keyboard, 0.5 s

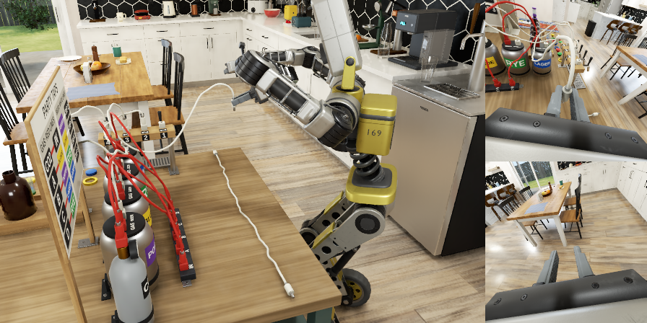R -70 445 1837, -47 41 78, 86 0 51, 30. L -35 444 1373, -90 43 7, 7 0 100, 16. Base. Camera 1535, -1 45 89, 100 2 0

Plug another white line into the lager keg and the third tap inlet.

L> a50 r4 w4 e6 x16
